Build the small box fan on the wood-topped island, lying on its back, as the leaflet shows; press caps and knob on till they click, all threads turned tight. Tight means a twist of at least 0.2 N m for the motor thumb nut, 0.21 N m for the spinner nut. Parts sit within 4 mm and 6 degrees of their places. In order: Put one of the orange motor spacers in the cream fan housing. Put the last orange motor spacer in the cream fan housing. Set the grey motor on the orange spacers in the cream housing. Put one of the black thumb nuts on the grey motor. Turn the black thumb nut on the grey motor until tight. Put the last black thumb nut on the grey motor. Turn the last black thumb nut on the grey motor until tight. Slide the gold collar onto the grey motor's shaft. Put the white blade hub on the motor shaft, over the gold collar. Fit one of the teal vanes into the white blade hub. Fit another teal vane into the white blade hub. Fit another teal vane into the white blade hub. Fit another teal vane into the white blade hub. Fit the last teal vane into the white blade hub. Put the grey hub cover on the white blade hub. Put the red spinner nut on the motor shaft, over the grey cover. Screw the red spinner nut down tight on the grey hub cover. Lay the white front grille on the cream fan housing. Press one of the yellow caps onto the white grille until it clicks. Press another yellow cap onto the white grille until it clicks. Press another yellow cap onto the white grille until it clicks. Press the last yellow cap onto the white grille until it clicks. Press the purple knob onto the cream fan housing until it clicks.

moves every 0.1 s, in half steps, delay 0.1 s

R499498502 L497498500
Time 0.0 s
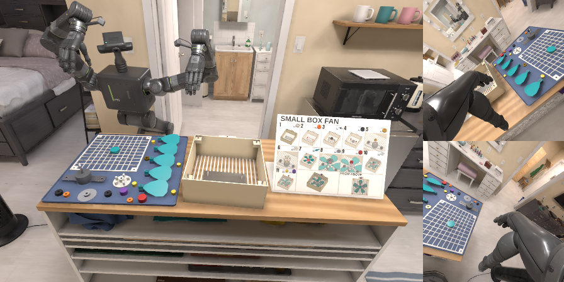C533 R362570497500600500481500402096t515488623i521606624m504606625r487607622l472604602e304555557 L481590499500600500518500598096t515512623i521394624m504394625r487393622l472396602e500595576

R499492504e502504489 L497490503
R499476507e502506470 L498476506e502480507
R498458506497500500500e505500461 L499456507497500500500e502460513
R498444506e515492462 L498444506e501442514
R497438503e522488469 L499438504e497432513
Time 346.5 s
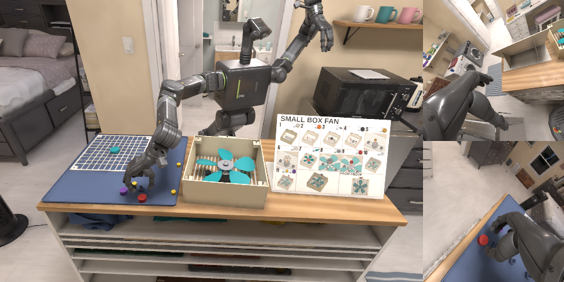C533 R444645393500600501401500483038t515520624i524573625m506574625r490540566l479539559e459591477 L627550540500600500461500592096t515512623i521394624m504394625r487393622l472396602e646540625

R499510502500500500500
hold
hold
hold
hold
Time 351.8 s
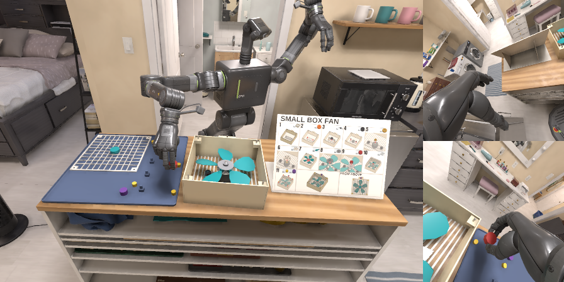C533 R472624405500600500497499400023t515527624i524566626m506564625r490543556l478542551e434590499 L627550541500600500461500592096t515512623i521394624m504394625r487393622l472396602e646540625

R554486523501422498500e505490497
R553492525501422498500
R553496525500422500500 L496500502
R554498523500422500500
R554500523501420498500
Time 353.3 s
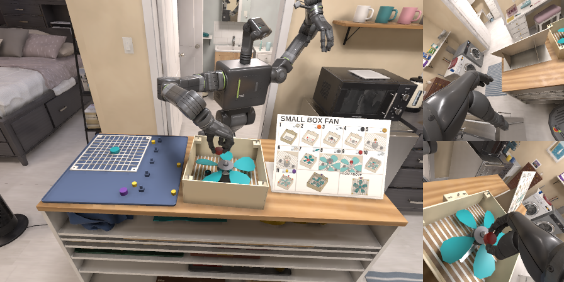C533 R514621422500600500592500540023t514527625i524566626m506564625r490543556l478542551e460585478 L627550540500600500461500592096t515512623i521394624m504394625r487393622l472396602e646540625

R531534516500452500500
R520542510501466498500
R512544508502478501500
R503532505500490500500
R499516504500496500500
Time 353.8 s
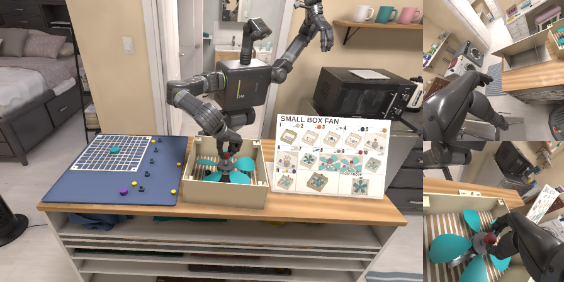C533 R519629424500600500578500563023t514527625i524566625m506564625r490543556l478542551e467588474 L627550541500600500461500592096t515512623i521394624m504394625r487393622l472396602e646540625

hold
hold
hold
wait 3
R497502500
R498504496
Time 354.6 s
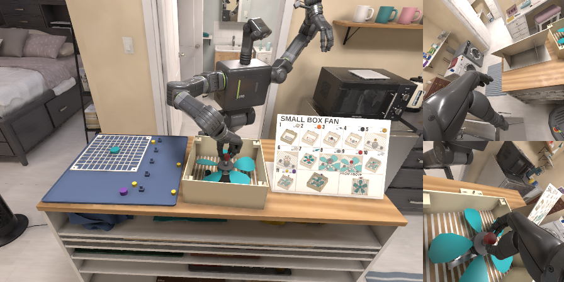C533 R519631424500600500577500563023t514527625i524566625m506564625r490543556l478542551e467589474 L627550541500600500461500592096t515512623i521394624m504394625r487393622l472396602e646540625

R500506494
R500508497
R497508500
R496510502
R496510502
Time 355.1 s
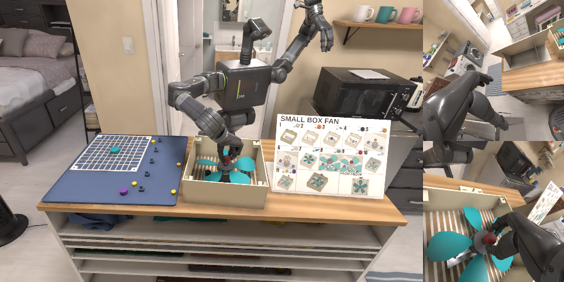C533 R520632423500600500577500563023t514527625i524566625m506564625r490543556l478542551e468589473 L627550541500600500461500592096t515512623i521394624m504394625r487393622l472396602e646540625

R497512503
R497512503
R497510503
R497508503
Rt501511498
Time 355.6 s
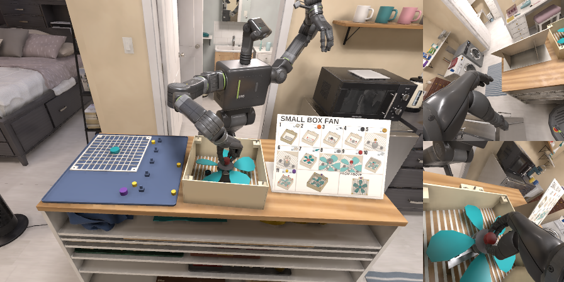C533 R520635424500600500577500563023t515527625i524566625m506564625r490543556l478542551e468591473 L627550541500600500461500592096t515512623i521394624m504394625r487393622l472396602e646540625

R499500502t502513497i499493499m500496499
hold
hold
Ri499493498
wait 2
R497502500500548500500t501514496
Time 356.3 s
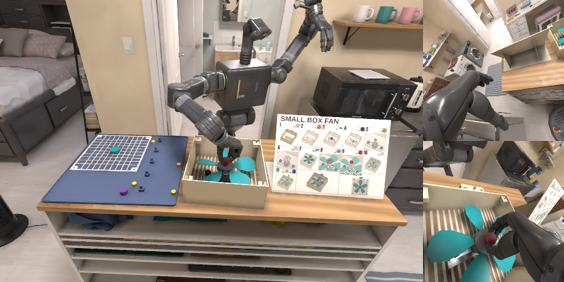C533 R520635424500600500577500563023t515527625i524565626m506563625r490543556l478542551e468591473 L627550541500600500461500592096t515512623i521394624m504394625r487393622l472396602e646540625

R496502499499598502500t501512497m500497499
R492500501498626499500t501511497i499494498m500498499e389496560
R493500502498628499500t501510498i499494499
R493500502500618497500t502509498i499494499e430480556
R495500503500604497500t503508498
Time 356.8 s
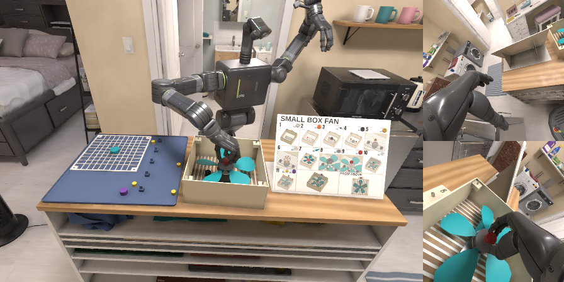C533 R519635423499600500598501479023t513527624i524566626m506564625r490543556l478542551e446589486 L627550541500600500461500592096t515512623i521394624m504394625r487393622l472396602e646540626

R495502503498598499500m500497499
R495502503498594499500i498495498l500500501
R496502505498592499500
R496502505500594500500r500500501
R496500505500598500500
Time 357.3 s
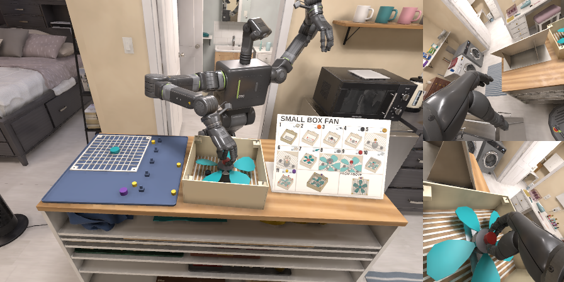C533 R519635424500600500561500421023t514527624i524566625m506564625r490543556l478542551e440587492 L627550541500600500461500592096t515512623i521394624m504394625r487393622l472396602e646540625

R496500505500604500500
R498502506499614502500
R498502506500624503500
R498502506502630501500
R499500504502632501500t502506499l501499500e621466438
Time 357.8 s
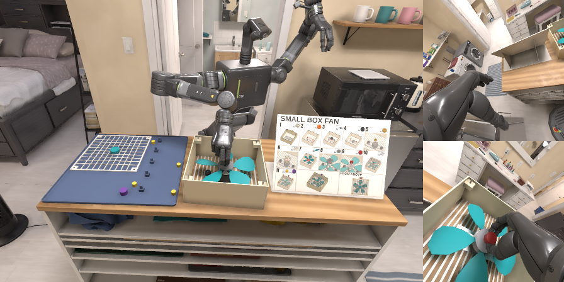C533 R519635424501600500474500404023t515528624i524567625m506565625r490543557l478542552e449582485 L627550541500600500461500592096t515512623i521394624m504394625r487393622l472396602e646540625

R500500506500636503500
R500502506502634504500t502507499e633476452
R502502504502632501500e629474465
R502502504502632501500e622476476
R500500503502634501500e615496478
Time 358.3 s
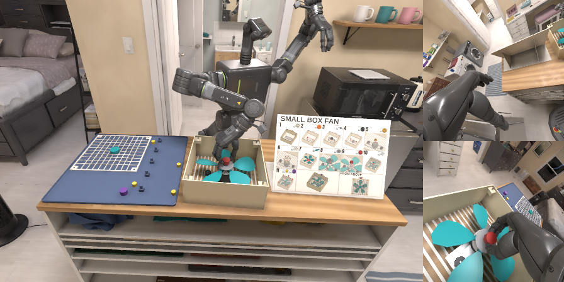C533 R519635425501600499402501480023t515527624i524567625m506564625r490543557l478541552e475576474 L627550541500600500461500592096t515512623i521394624m504394625r487393622l472396602e646540625

R502502501502632501500e607504485
R502500501500598500500e581504489
R500498503500548500500
hold
R497500503
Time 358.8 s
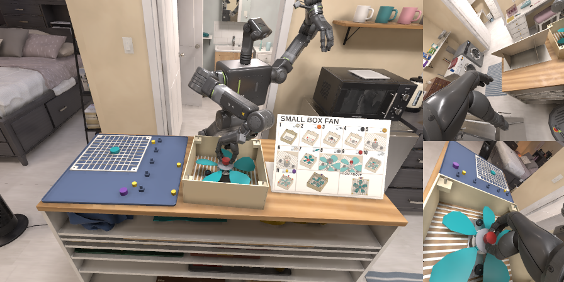C533 R520635425500600500416500554023t516527624i524567625m506564625r490543557l478541552e493574471 L627550540500600500461500592096t515512623i521394624m504394625r487393622l472396602e646540625

hold
Rt500505499i500496500m500499500
Rt500501500i500499500
Rt500499500i500501500m500501500
Rt500498500m500501500
Rt500498500i499502500m500502500
Rt500497500i500502500m500503500
Rt500495500i500505500m500507500r500500502l500499502
Rr500498503l500499504
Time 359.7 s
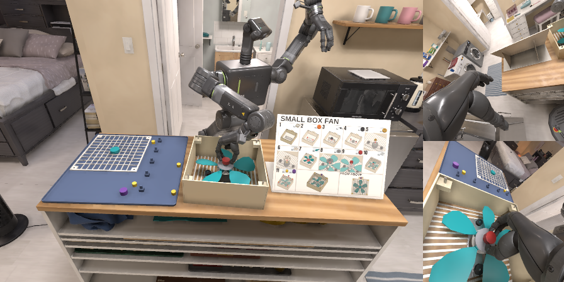C533 R520635425500600500416500554030t516524625i524570626m506568625r490543557l478541552e493574471 L627550541500600500461500592096t515512623i521394624m504394625r487393622l472396602e646540625

Ri500502500r500499503l500499503
Rt499499500r500497504l501498503
Rr500498504l501499503
Rl501499503
R496498502500486500500r500500502
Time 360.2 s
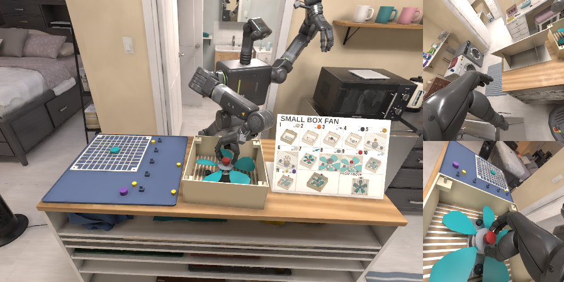C533 R520635425500600500416500554038t515520625i524573626m506573625r490540563l479539557e493574471 L627550541500600500461500592096t515512623i521394624m504394625r487393622l472396602e646540625

R494498498500444500500r500500502l500500502
R493496496500400500500e470466516
R493496499500376500500r500501501e449460522
R495496503500370500500r500501501
R497500503501370498500
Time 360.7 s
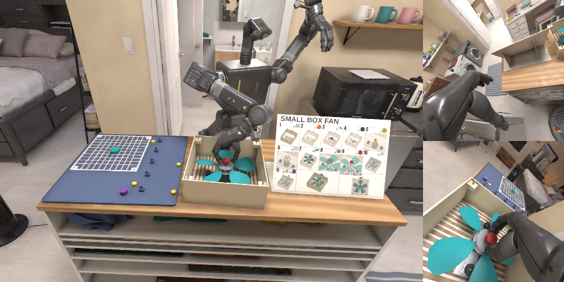C533 R519634424500600500400500502038t515520625i524573626m506573625r490540566l479539560e486569474 L627550541500600500461500592096t515512623i521394624m504394625r487393622l472396602e646540625

R497502503501370498500e402516523
R497500503498370499500e388538527
R496500502498372499500
R496498502498370499500
R496500502500372500500
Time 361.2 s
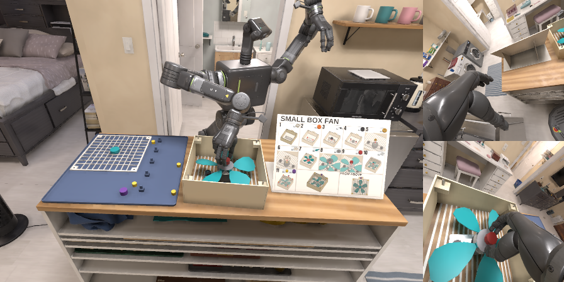C533 R520634424500600500452500412038t515520625i524573626m506573625r490540566l479539560e460573482 L627550540500600500461500592096t515512623i521394624m504394625r487393622l472396602e646540625

R496498502498382499500
R494500500500394497500e452532530
R493500499500402497500
R494500498501408498500
R496500499501410498500
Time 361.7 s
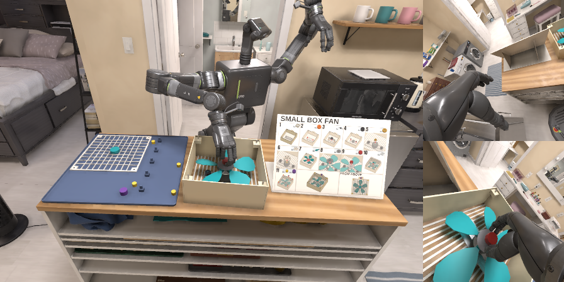C533 R519634425499600500544500410038t515520625i524573626m506573625r490540566l479539560e442583492 L627550541500600500461500592096t515512623i521394624m504394625r487393622l472396602e646540625

R496500499501410498500
R496500499500408497500
R496500499500406497500
R497500500501398498500
R497500500500388500500
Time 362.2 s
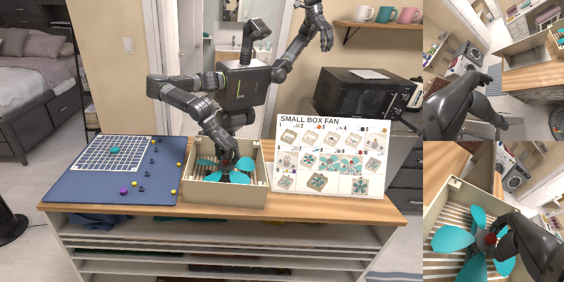C533 R519634424500600500594500465038t515520625i524573626m506573625r490540566l479539560e444588489 L627550541500600500461500592096t515512623i521394624m504394625r487393622l472396602e646540625

R500500500500378500500e603500431
R500500500500374500500
R499500502500370500500t500501500
R497502503500370500500e652498442
R497502503502392501500
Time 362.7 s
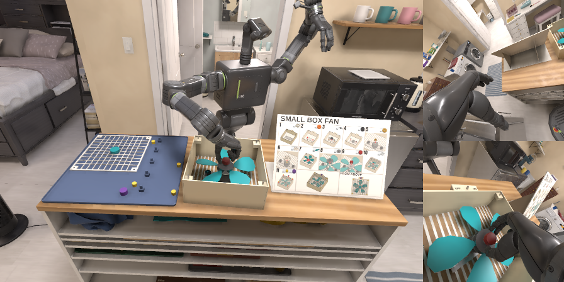C533 R519634424500600499580500559038t515520625i524573626m506573625r490540566l479539560e466589474 L627550540500600500461500592096t515512623i521394624m504394625r487393622l472396602e646540625

R497500503500422503500e604486479
R496502505500446503500e583472488
R495502503499454502500e581458496 Le508504494
R496502502499456502500e585456500 Le509506492
R496500502499456502500e585462503
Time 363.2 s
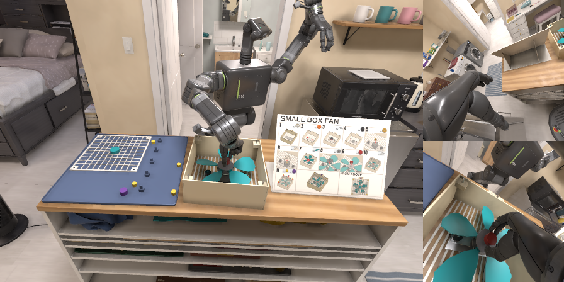C533 R519635424501600500523499597037t515521625i524573626m506573625r490540566l479539560e490582469 L627550541500600500461500592096t515512623i521394624m504394625r487393622l472396602e646540625

R496500502499470502500
hold
hold
hold
hold
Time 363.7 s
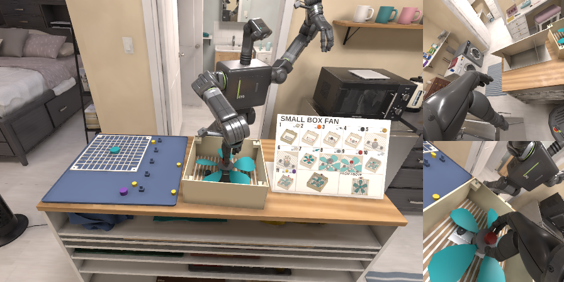C533 R519635424500600500506500600037t515521625i524573626m506573625r490540566l479539560e496578470 L627550541500600500461500592096t515512623i521394624m504394625r487393622l472396602e646540625

hold
hold
R498500506
hold
hold
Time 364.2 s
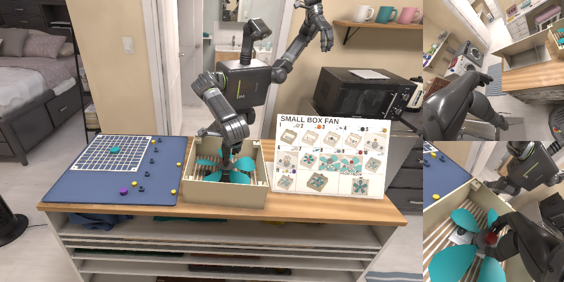C533 R519635424500600500507500600037t515521625i524573626m506573625r490540566l479539560e496578470 L627550541500600500461500592096t515512623i521394624m504394625r487393622l472396602e646541625

hold
Rt500505500i500494500m500495500
R495498503t500506500
Ri500493500m500495500
Rt500505500i500493500m500495500
Rt500500499i500493500m500495500
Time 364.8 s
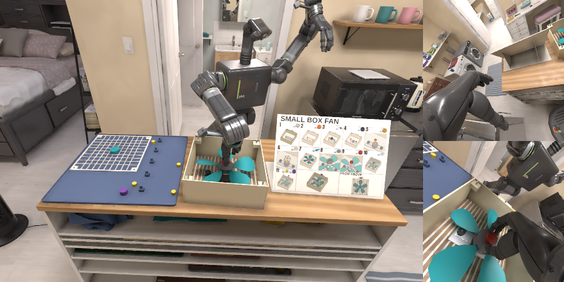C533 R519635424500600500507500600027t515525625i524567626m506568625r490540566l479539560e496578470 L627550541500600500461500592096t515512623i521394624m504394625r487393622l472396602e646541625

Rt500503499i499497499m500499499
Rt501508498i499496498m500498498r500500498l500501498
Rt501510498r500500497l501500497
Rm500497499r500500497l501500497
Ri499495499r500500497l501500497
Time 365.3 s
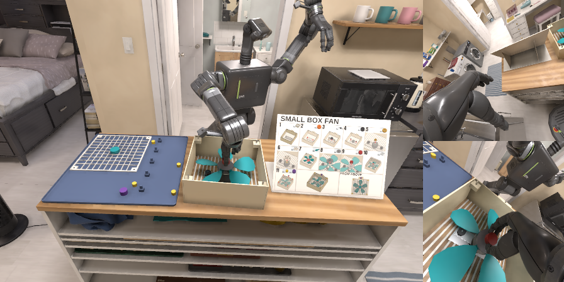C533 R519635424500600500507500600025t515526624i524566626m506567625r490540564l479539558e496578470 L627550541500600500461500592096t515512623i521394624m504394625r487393622l472396602e646541625

R497500503500516500500t500507499r500500497
R497500503500562500500r500500497l500500498e457510500
R497502503500604500500e400520505
R496502505500626500500r500501498l500501498e358528519
R496502502500630500500e350540531
